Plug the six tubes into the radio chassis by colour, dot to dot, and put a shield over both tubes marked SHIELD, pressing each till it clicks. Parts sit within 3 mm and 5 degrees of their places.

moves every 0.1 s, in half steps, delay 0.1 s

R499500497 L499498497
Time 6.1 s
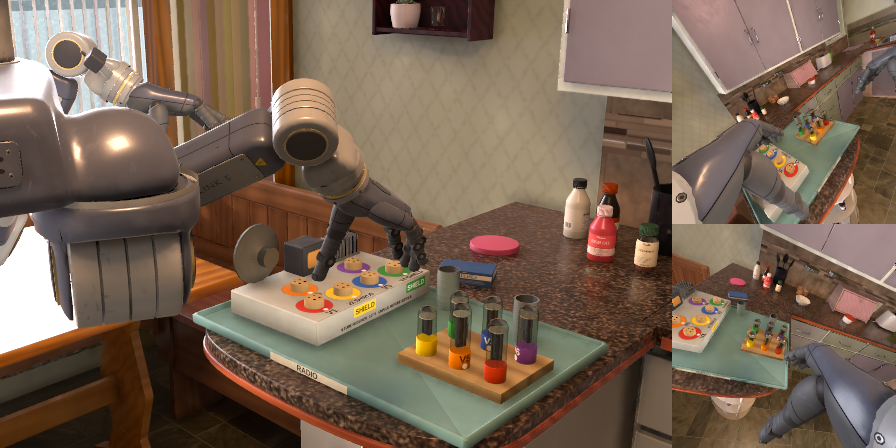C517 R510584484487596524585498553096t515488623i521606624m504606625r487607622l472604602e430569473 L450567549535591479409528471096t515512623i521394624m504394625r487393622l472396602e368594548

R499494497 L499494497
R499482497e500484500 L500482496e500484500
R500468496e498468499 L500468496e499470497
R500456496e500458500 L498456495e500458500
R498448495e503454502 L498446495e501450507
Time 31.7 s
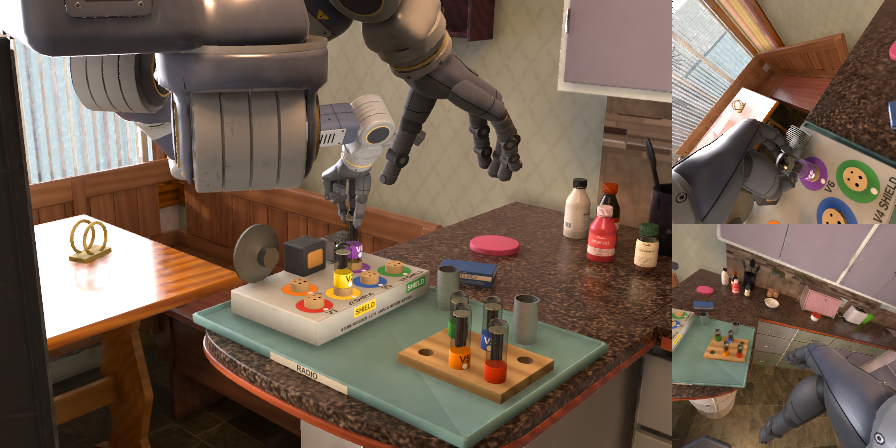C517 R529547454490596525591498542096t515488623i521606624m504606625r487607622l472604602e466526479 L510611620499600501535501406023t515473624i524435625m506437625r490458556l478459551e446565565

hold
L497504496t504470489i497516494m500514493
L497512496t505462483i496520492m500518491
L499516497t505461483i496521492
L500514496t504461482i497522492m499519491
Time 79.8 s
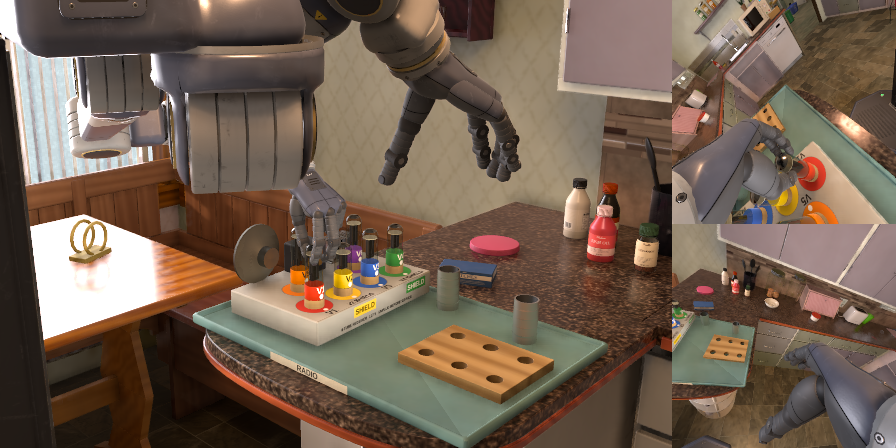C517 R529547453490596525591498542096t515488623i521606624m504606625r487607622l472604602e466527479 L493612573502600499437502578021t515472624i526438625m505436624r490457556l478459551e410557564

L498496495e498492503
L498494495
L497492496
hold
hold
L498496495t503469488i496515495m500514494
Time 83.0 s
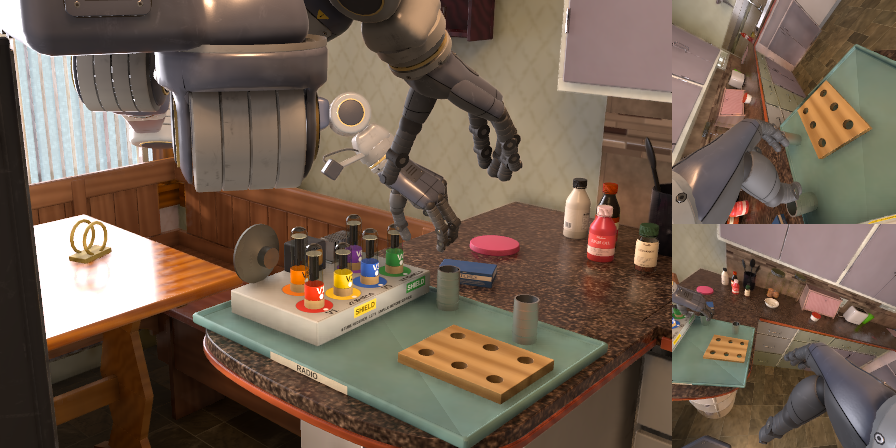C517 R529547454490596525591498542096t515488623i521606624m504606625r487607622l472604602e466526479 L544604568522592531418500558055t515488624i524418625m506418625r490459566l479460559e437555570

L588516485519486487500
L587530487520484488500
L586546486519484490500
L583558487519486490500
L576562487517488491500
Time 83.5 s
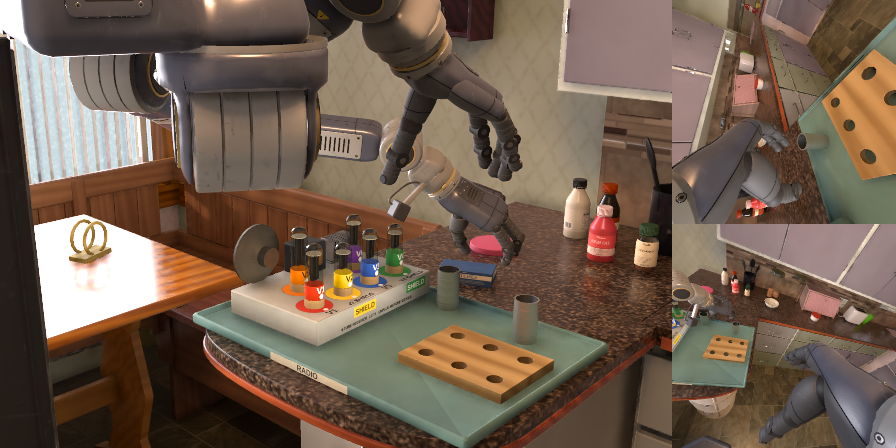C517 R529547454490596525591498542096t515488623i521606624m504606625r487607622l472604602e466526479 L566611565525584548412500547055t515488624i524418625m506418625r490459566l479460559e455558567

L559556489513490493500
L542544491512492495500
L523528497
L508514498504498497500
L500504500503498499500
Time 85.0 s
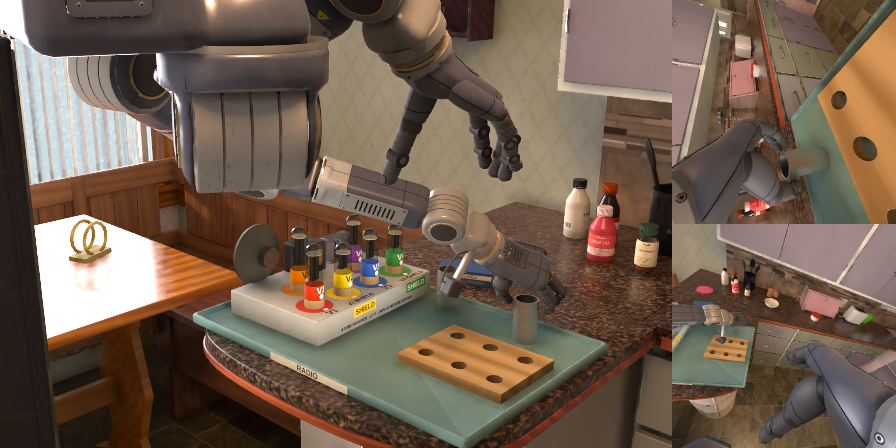C517 R529547454490596525591498542096t515488623i521606624m504606625r487607622l472604602e466527479 L582631564525577559408500539048t515484624i524422625m506421625r490459566l479460559e471569553

L497502496t500496500i500505500m500505500
L499500497t500496500i500505500m500504500
Lt499496500i500505500m500504500
Lt500501500i500505500m500504500
Lt500501500i500499500m500504500
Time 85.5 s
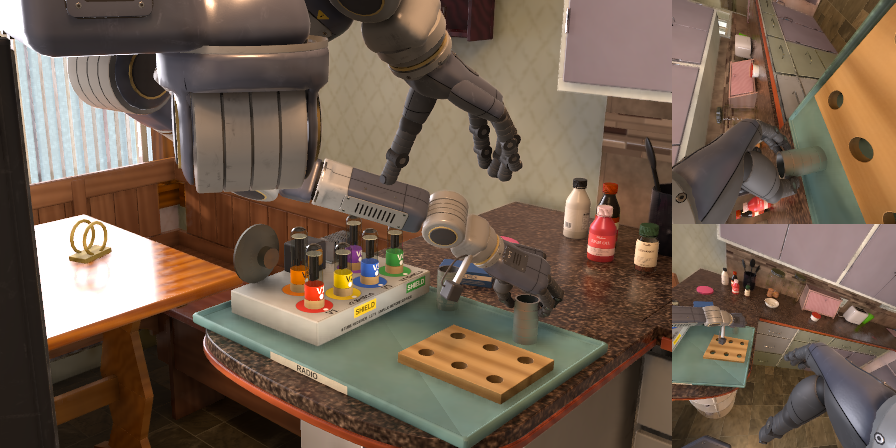C517 R529547454490596525591498542096t515488623i521606624m504606625r487607622l472604602e466527479 L582632564525577559408500539038t515481625i524428625m506428625r490459566l479460559e471570552

Lm500505500
Lt500498500i500501500m501500500
Lt501490499i499506499m500502499r500500499
L497496496t501482497i499510499m500506498r500500497l500500497
L497492496t502478495i499511498m499509497
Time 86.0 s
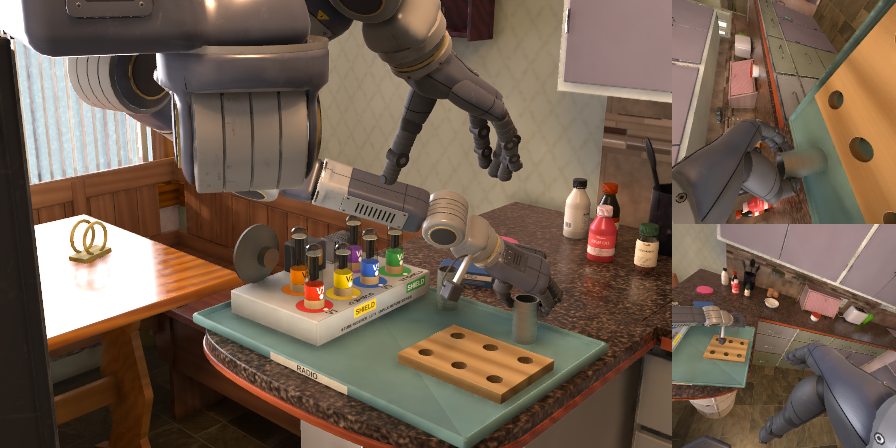C517 R529547454490596525591498542096t515488623i521606624m504606625r487607622l472604602e466527479 L582632564525577559408500539036t515481625i524430625m506430625r490459566l479460559e471570552

L494480499t501480495r500500497
L488466500501496498500t501479495i498512497m500511496r500500497l501499498e491488516
L477450503500490500500l501499498e482490520
L467436506500488500500r500500497l501499498e473494519
L455428511500482500500i499512497r500500497l500500498e468494521
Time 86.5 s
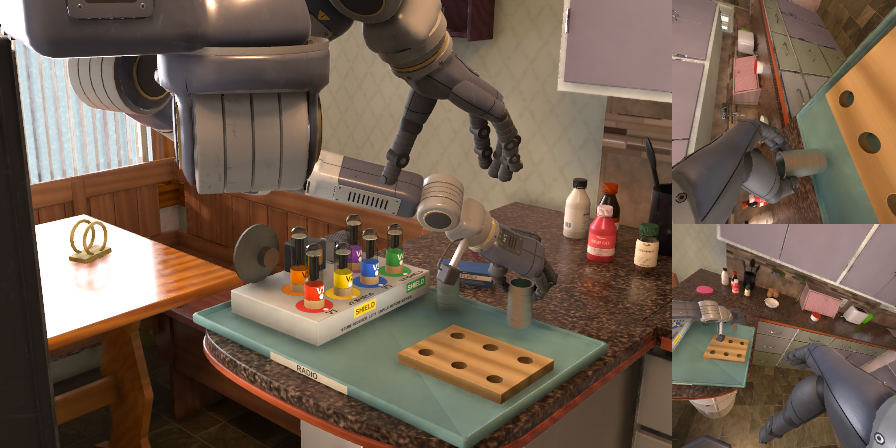C517 R529547454490596525591498542096t515488623i521606624m504606625r487607622l472604602e466527479 L577621565522577560406501533034t515480624i524430626m507430625r490459561l479459555e466568557

L446426515502478501500
L437426518502474501500t502479495m499511497r500499497l500500498
L433424517500472500500
L430428518500470500500
L432434519502470501500r500499498l500499499e475488516
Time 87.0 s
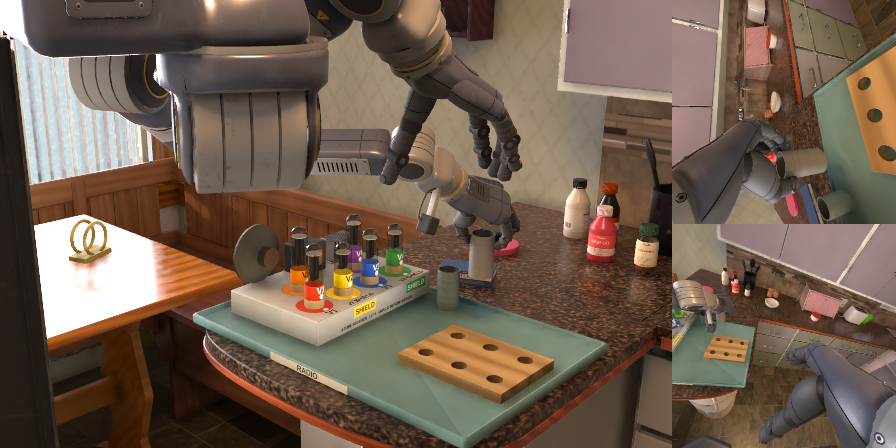C517 R529547454490596525591498542096t515488623i521606624m504606625r487607622l472604602e466527479 L561603570509577564401501512034t515480624i524431626m506431625r490459557l479459552e457568561

L432446519501472503500
L432460519499472502500
L432476519500470500500
L430490518502470501500
L429496520501470503500
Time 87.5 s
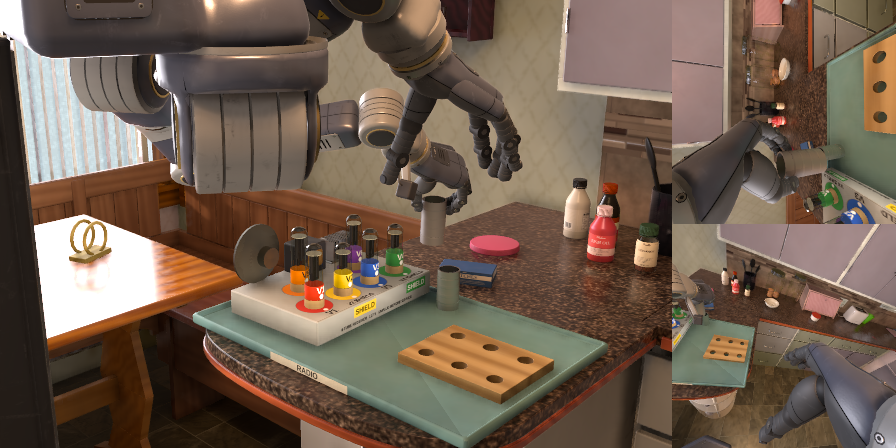C517 R529547454490596525591498542096t515488623i521606624m504606625r487607622l472604602e466527479 L539592576489577563402501482034t515480624i524431626m506431625r490458556l478458551e447568563

L432498519499472502500e470506499
L432498519500472500500
L432498519502472501500
L432500519501472503500
L435500518499472502500
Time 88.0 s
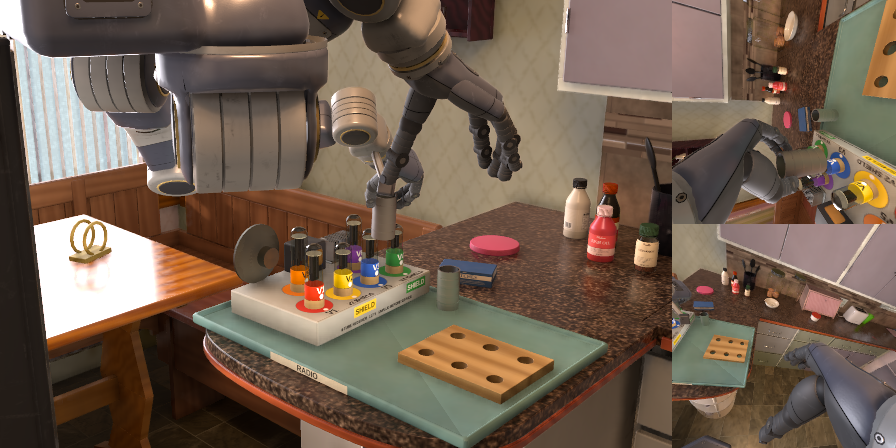C517 R529547454490596525591498542096t515488623i521606624m504606625r487607622l472604602e466526479 L522592582474577559409500459034t515480624i524431626m506431625r490458556l478458551e439571562

L443498516500476500500
L449498513500480500500
L460502510502484501500e483500497
L474504506502488501500
L487504502
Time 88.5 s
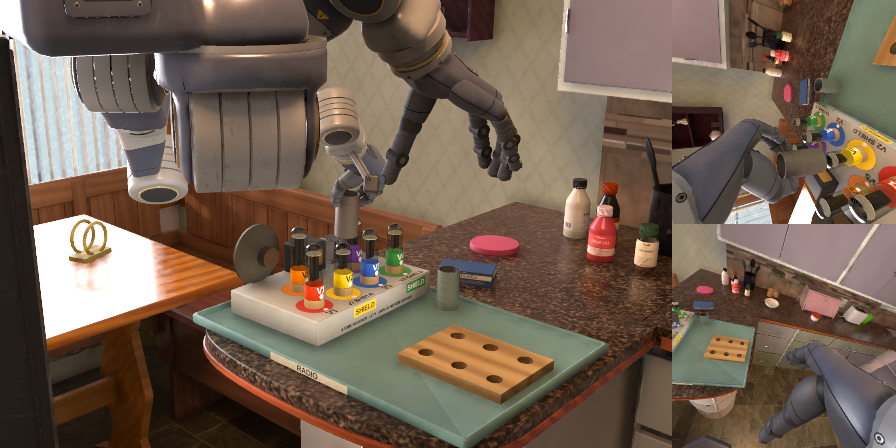C517 R529547454490596525591498542096t515488623i521606624m504606625r487607622l472604602e466526479 L507592586463577552419500442034t515480624i524431626m506431625r490458556l478458551e432573560

L494506499500498500500
L497506498
hold
hold
hold
L499502497497500498500t503469491i497517495m500516494r499499500
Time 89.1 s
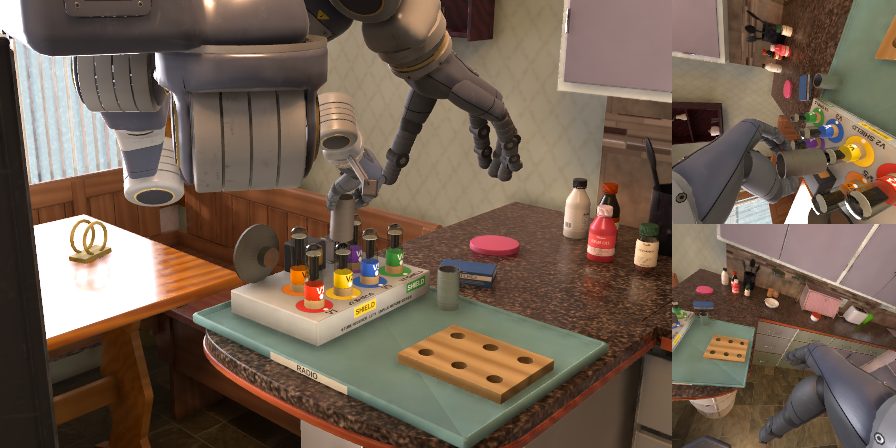C517 R529547454490596525591498542096t515488623i521606624m504606625r487607622l472604602e466526479 L506594586462577552420500440034t515480624i524431626m506431625r490458556l478458551e431574559

L499504497494500494500t505460485i497522492m500520491
L497504498495500493500
L497506498t505458484i497522493m499521492
L498512499499500497500
L499518497
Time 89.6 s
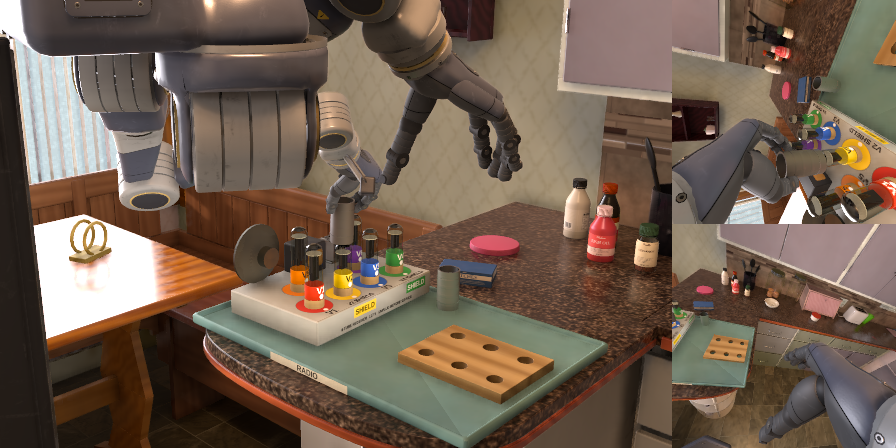C517 R529547454490596525591498542096t515488623i521606624m504606625r487607622l472604602e466526479 L506596587465580549420501440033t515480625i524432625m506432625r490457556l478458551e428576557

L500530496
L499542497
L497546496
L497546496e492512489
L499542497e493508492
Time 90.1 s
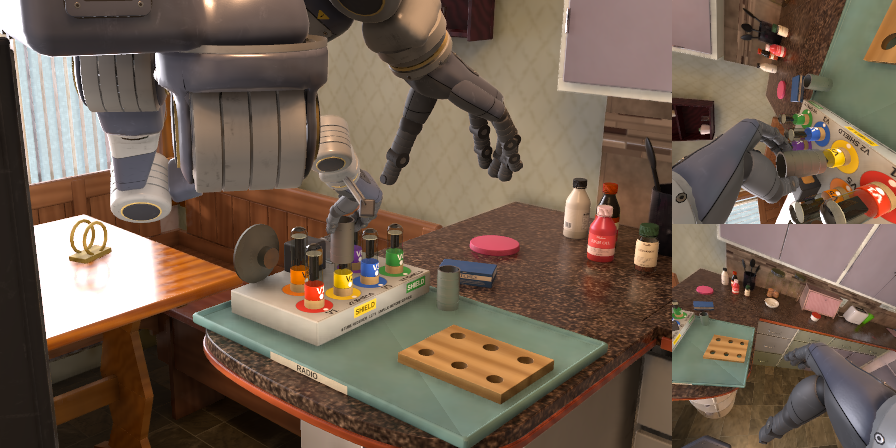C517 R529547454490596525591498542096t515488623i521606624m504606625r487607622l472604602e466526479 L506605587465580549420502440033t515480625i524432626m506432625r490457556l478458551e426579554

L499536497
L499532497
L499528497
L499524497
L497520496
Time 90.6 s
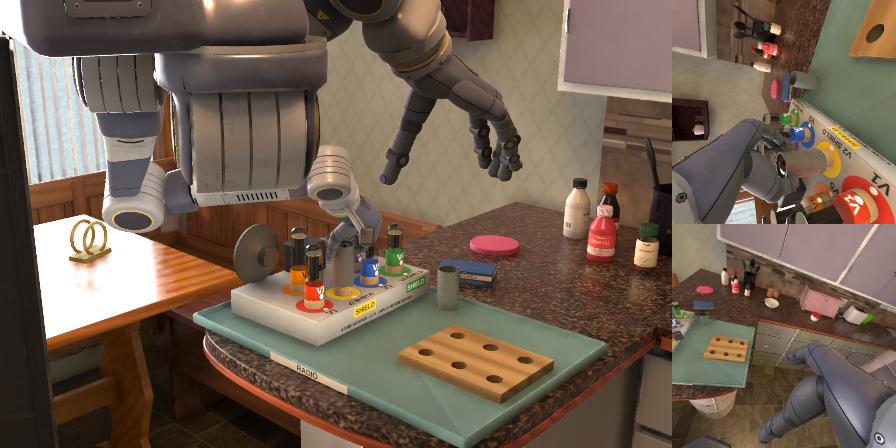C517 R529547454490596525591498542096t515488623i521606624m504606625r487607622l472604602e466526479 L506616587465580549420502440033t515480625i524432626m506432626r490457556l478458551e425582551

L497516496
L498514499
L499518497
L497526496
L497534496
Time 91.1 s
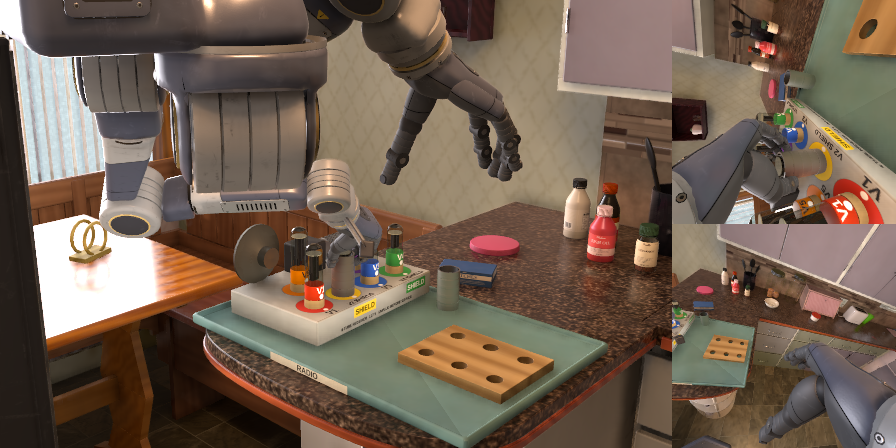C517 R529547453490596525591498542096t515488623i521606624m504606625r487607622l472604602e466526479 L506620587466580549420502440033t514479625i524432625m506432626r490457556l478458551e424583549

L497540498
L497544498
hold
L496534500
L495524502t510458484m500520491e495496504
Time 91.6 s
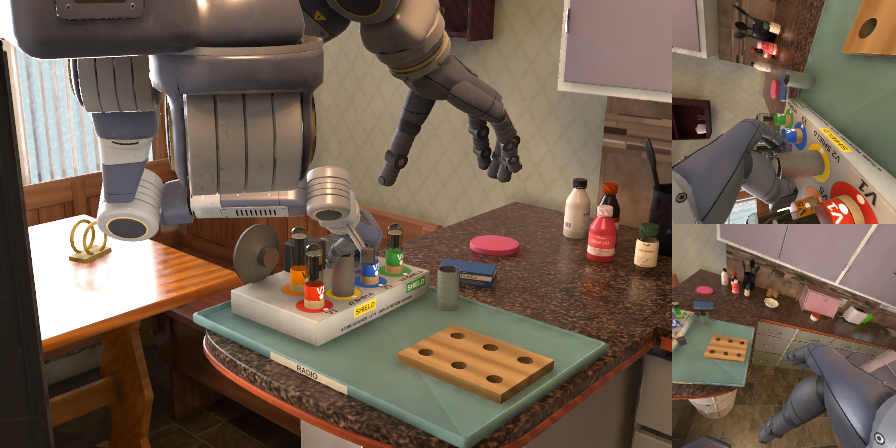C517 R529547452490596525591498542096t515488623i521606624m504606625r487607622l472604602e466527479 L507621586466579551420505440033t509479624i522432625m505431625r490457556l478458551e425584548

L495516502
L496508500
L496506500
L496504500
hold
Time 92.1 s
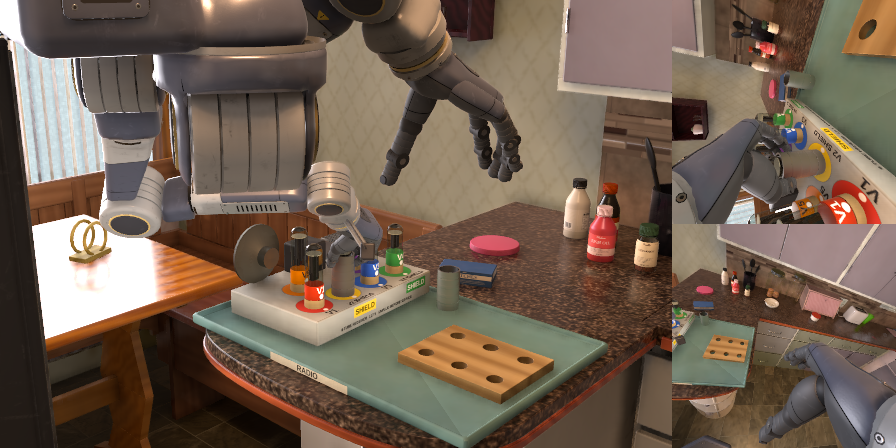C517 R529547453490596525591498542096t515488623i521606624m504606625r487607622l472604602e466527479 L506620586466580549420503440033t511479624i523432625m504432625r490457556l478458551e424583549

hold
L497502498t505467489i498516495m501515494
L497500498t501488498i499506499m500505499
Lt500501500i500499500m500499500
Lt500502500i500498500m499498500
Lt500503500i500497500m500497500
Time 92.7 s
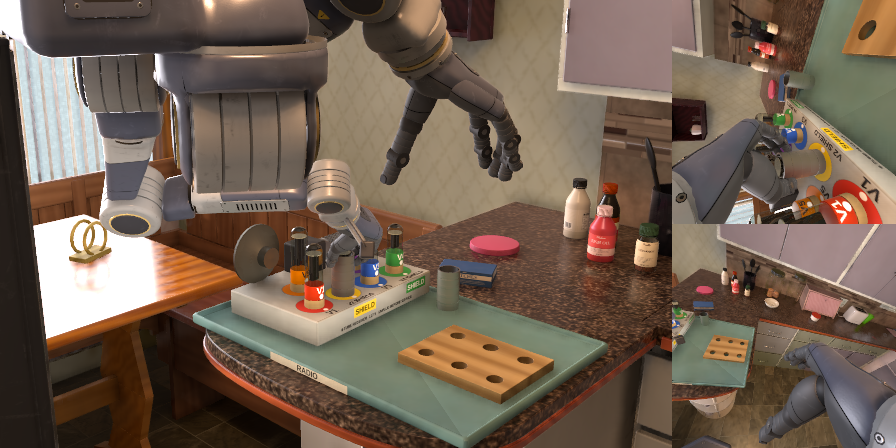C517 R529547454490596525591498542096t515488623i521606624m504606625r487607622l472604602e466527479 L506620587466580549420502440036t512481625i523431625m505430626r490457556l478458551e424583549

Lt500503500i500496500m500496500
Lt502509500i500488500m501489500r500501502l500501501
Lt503507500i500487500m501491500r500502506l501502505
Lt503504500i500492500r500501504l500501504
Lt502500500i500499500m501498500r500501503l500501503
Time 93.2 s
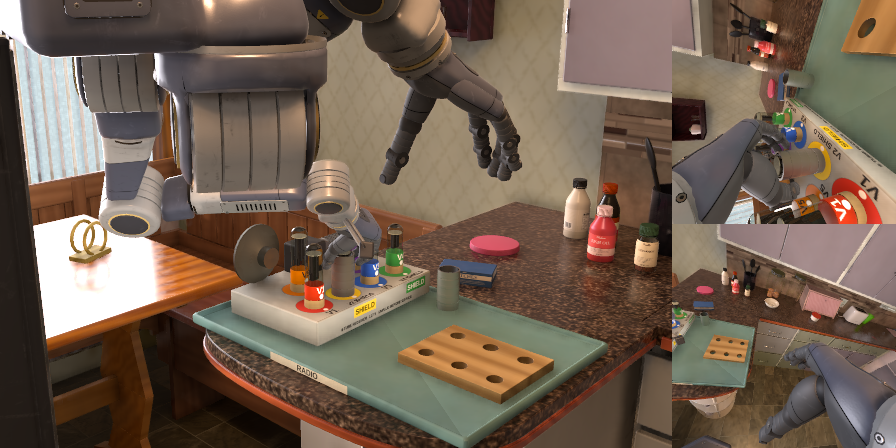C517 R529547454490596525591498542096t515488623i521606624m504606625r487607622l472604602e466526479 L506621587465580549420502440056t514489625i523418626m505419626r490459560l478460554e424583549

L499496497t501499500r500500502l500500502
L499492497
L499482497t500499500r500500502l501500502
L499462497r500500502
L504446497r500500502l500500502
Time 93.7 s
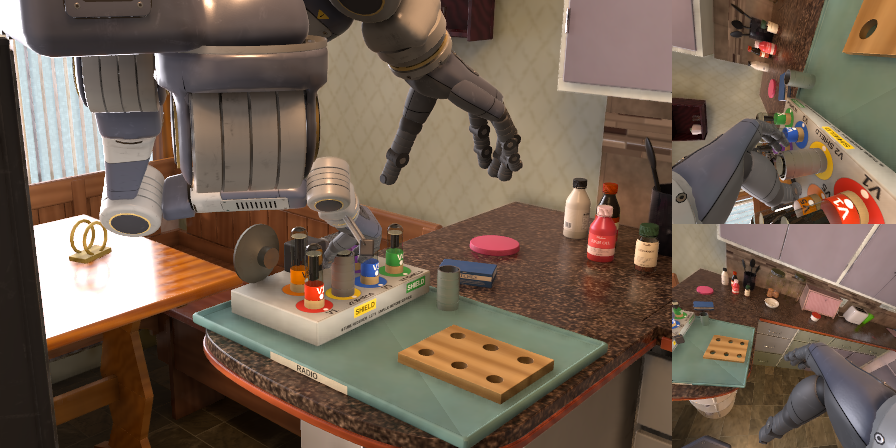C517 R529547454490596525591498542096t515488623i521606624m504606625r487607622l472604602e466526479 L506619587465580549420502440055t515489625i523418626m506418626r490459563l478460557e424583550

L514446499500506500500r500500502l500500502
L528456504499512502500
L547472510501518503500e531472531
L566488514503524502500r500501501e536472529
L580498517503528502500e541474525
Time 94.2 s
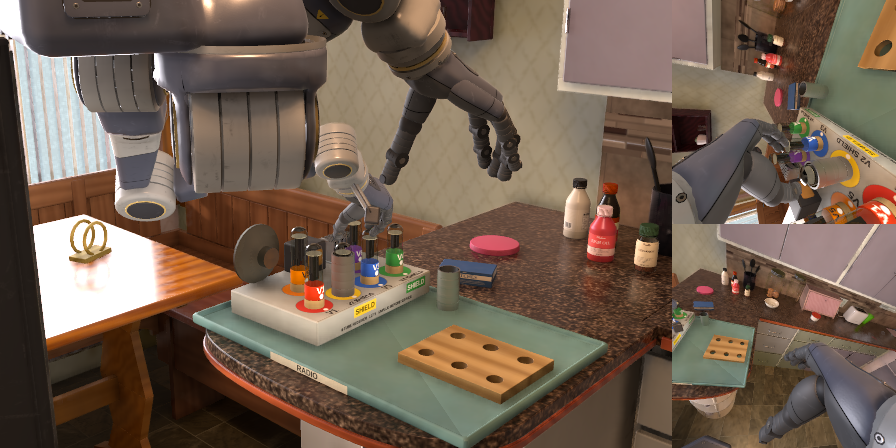C517 R529547454490596525591498542096t515488623i521606624m504606625r487607622l472604602e466526479 L513607588469580551415501447055t515488625i523418626m506418626r490459565l478460559e429577556

L587504517502532501500e544472524
L589514518503534499500
L588528519504534500500
L584544517504534500500
L578556516503532499500
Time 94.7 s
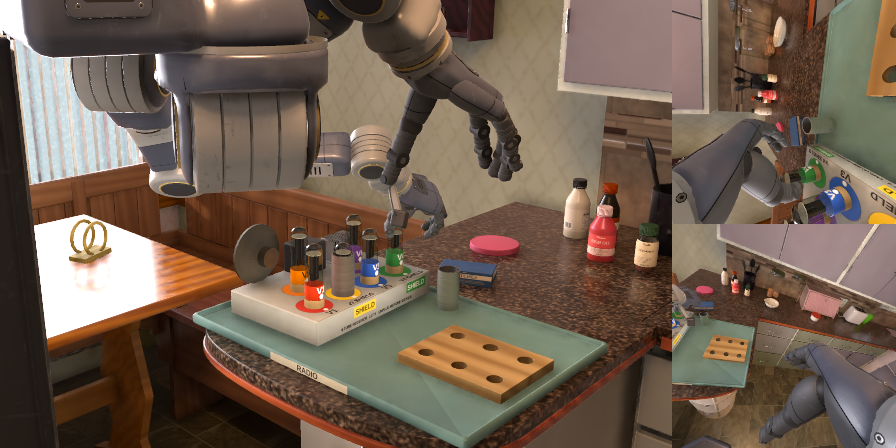C517 R529547454490596525591498542096t515488623i521606624m504606625r487607622l472604602e466527479 L537610595484578561403500475055t515488625i523418626m506418626r490460566l478460559e442571562

L564556513503526499500
L547548510503520499500
L527532506501512498500
L511514501
L501504498500502500500
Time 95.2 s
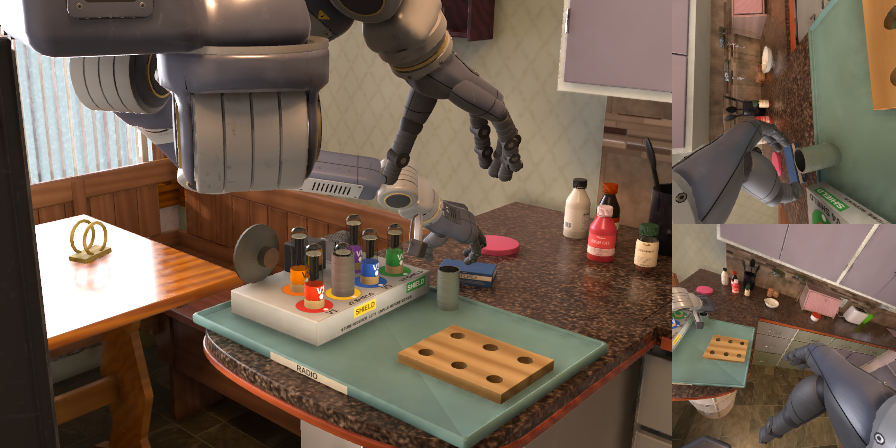C517 R530547454490596525591498542096t515488623i521606624m504606625r487607622l472604602e466527479 L554623599497577564400500496055t515488625i523418626m506418626r490460566l478460559e452570561

hold
hold
hold
L499508497e504498500
L497518496e504502497
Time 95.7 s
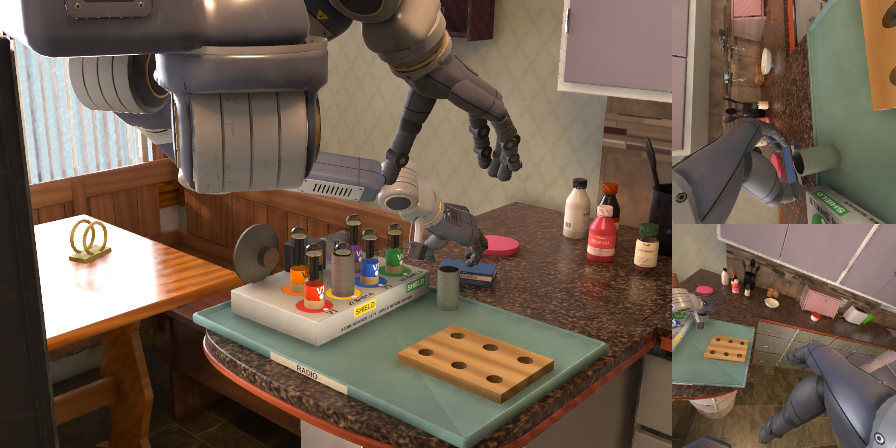C517 R529547454490596525591498542096t515488623i521606624m504606625r487607622l472604602e466527479 L554624599497577564400500496055t515488625i523418626m506418626r490460566l478460559e453570561

L497524496e504506493
L499526497t500496500i500504500m500505500
L499522497t500495500i500505500
L499514497i500505500m500505500
L497508496501500498500t500496500i500505500m500505500
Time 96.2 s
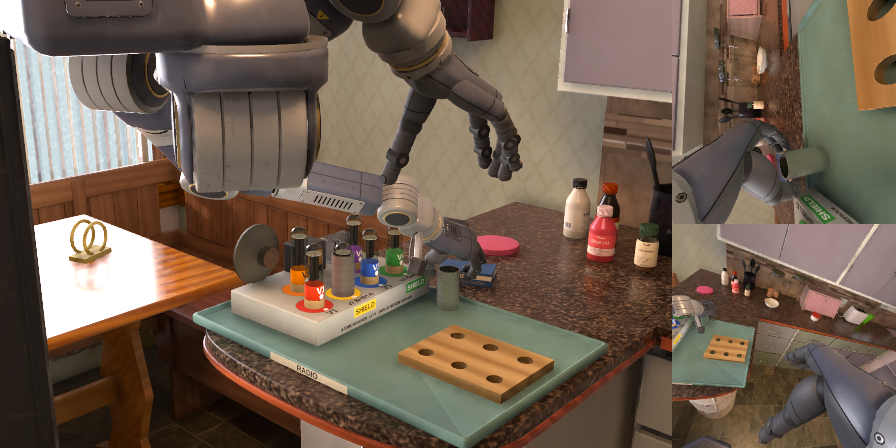C517 R529547454490596525591498542096t515488623i521606624m504606625r487607622l472604602e466526479 L554631599497577564400500496046t515484625i523423626m506423626r490460566l478460559e454572559

L497504496t500496500i500505500m500505500
Lt500496500i500506500m500505500
L499498497t500496500i500506500m500505500
Lt500499500i500506500m500506500
Lt500497499i500502499m500502499
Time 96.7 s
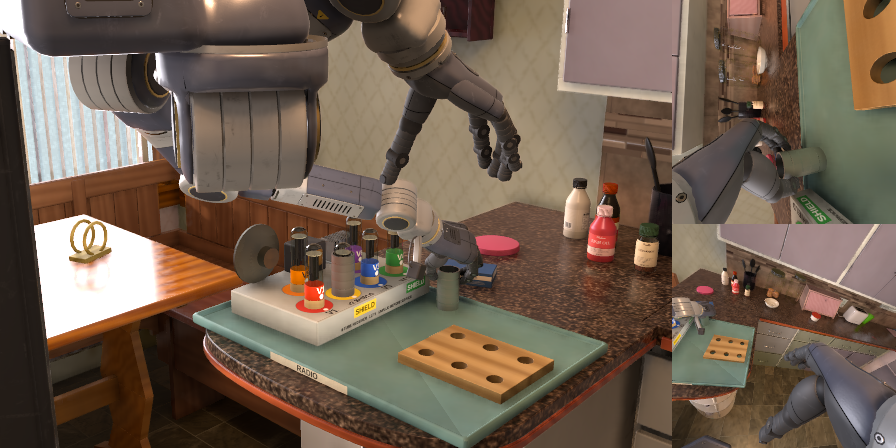C517 R529547454490596525591498542096t515488623i521606624m504606625r487607622l472604602e466526479 L554632599498577564400500496037t515482625i524430626m506430626r490460566l478460559e454572558

Lt501488498i500504499m500504498r500499498l501500498
Lt502479495i499507498m500506497r500500497
Lt502478495i499509498m500508497l501500497
L499494497t502479495i499511497m500510497r500500497
L499490497r500500497l501500498
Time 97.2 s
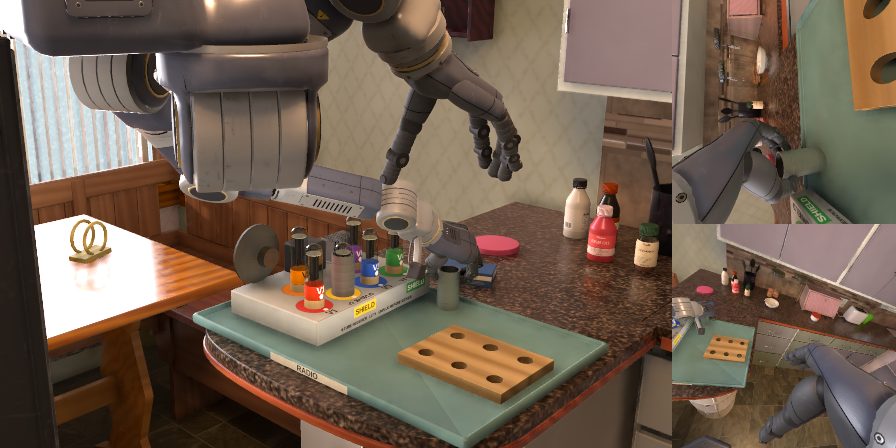C517 R529547454490596525591498542096t515488623i521606624m504606625r487607622l472604602e466526479 L554632599498577564400500496034t515479624i524430625m506430625r490460563l479460557e454572558

L499476497l500500498
L497462496t501479495r500500497l500500498
L497444498
L496430500500498500500r500499497l500499498
L488424505500490500500e497470521
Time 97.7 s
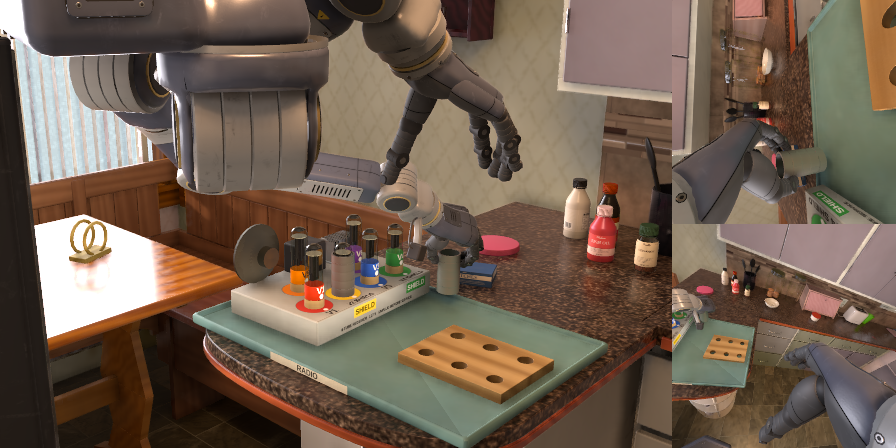C517 R529547454490596525591498542096t515488623i521606624m504606625r487607622l472604602e466526479 L554622599498577564400501496034t515479624i524430625m506430625r490460559l479460554e452570560

L481420513500482500500e500468521
L470418520500472500500t502479495r500499498l500499498e502472517
L460420526500462500500e507474513
L452428533500456500500e510476510
L447438537500452500500r500499499e514478508
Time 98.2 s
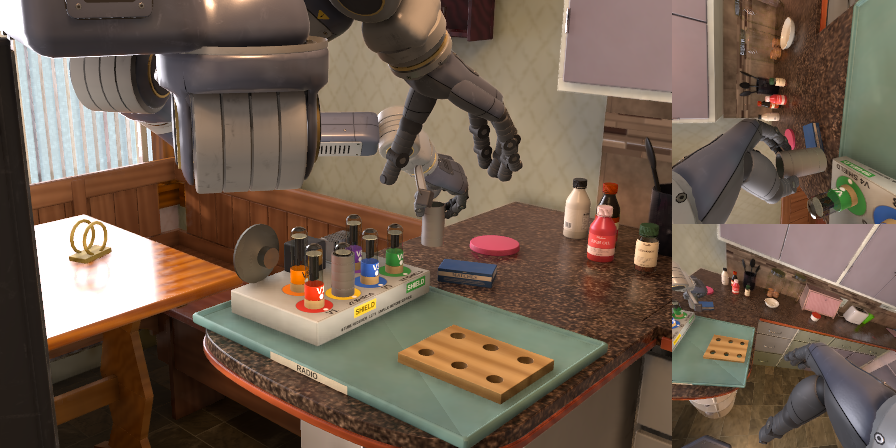C517 R529547454490596525591498542096t515488623i521606624m504606625r487607622l472604602e466526479 L546601605482577561404501471034t515479624i524430625m506430625r490459557l478459551e451562565

L447454537502452501500e518480505
L452472533501456503500e519484504
L463488525501466503500e516490500
L475500516502476501500
L484504507500486500500
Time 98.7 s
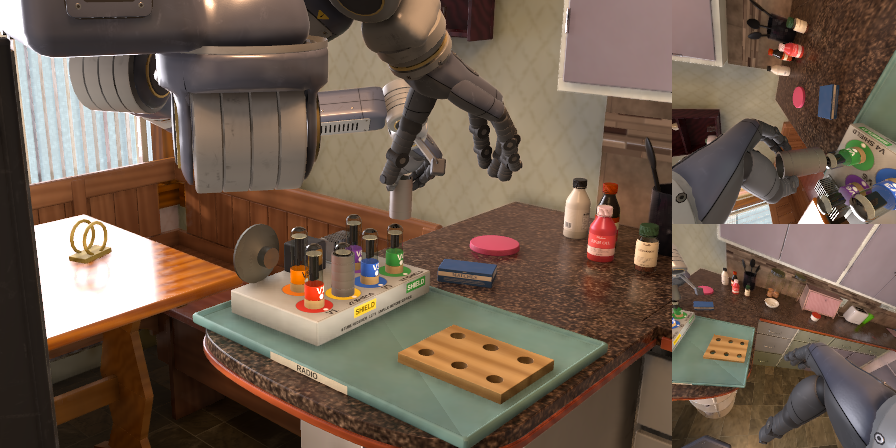C517 R529547454490596525591498542096t515488623i521606624m504606625r487607622l472604602e466526479 L532592614460577550422500437034t515479624i524430625m506430625r490458556l478458551e454558567

L492506502500494500500
L497504498
L497502496
hold
L499500497
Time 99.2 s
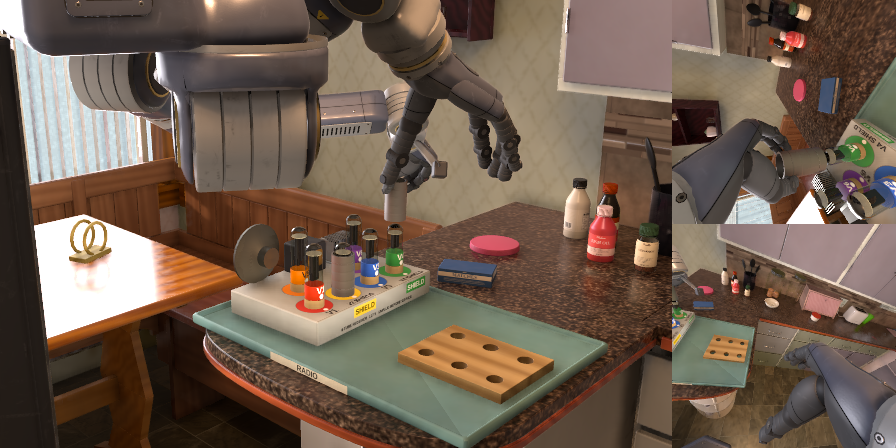C517 R529547454490596525591498542096t515488623i521606624m504606625r487607622l472604602e466526479 L531594615457577548425500433034t515479624i524430625m506430625r490458556l478458551e455558566

hold
hold
L499498497501500498500t504475493i498513497m499512496r499499500
L497502496t505463487i497519495m499518493
L497506496501500498500t505460485i497520494m499519492
L499508497499500497500t504459484i497522493m500520492
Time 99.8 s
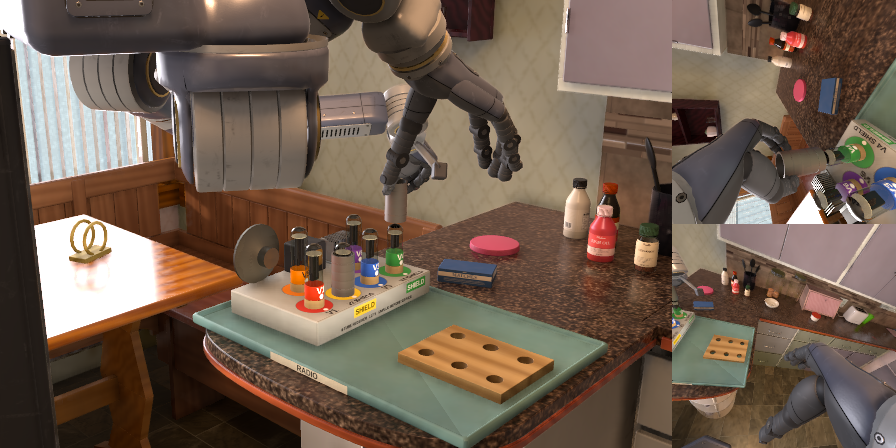C517 R529547454490596525591498542096t515488623i521606624m504606625r487607622l472604602e466526479 L531595615458577548425501433034t516479624i524430625m506431625r490457556l478458551e454559566

L499510497
L497516496
L497530496
L499542497
L499544497
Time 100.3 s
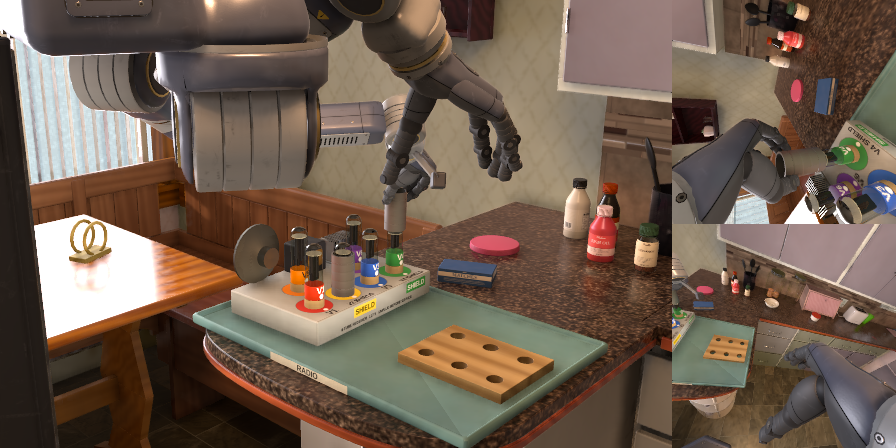C517 R529547454490596525591498542096t515488623i521606624m504606625r487607622l472604602e466526479 L531601615459578548425501433033t516479624i523430625m507431625r489457556l478458551e454563565

L500544496
L499540497503500499500e503510495
L499536497
L497530496
L500526496
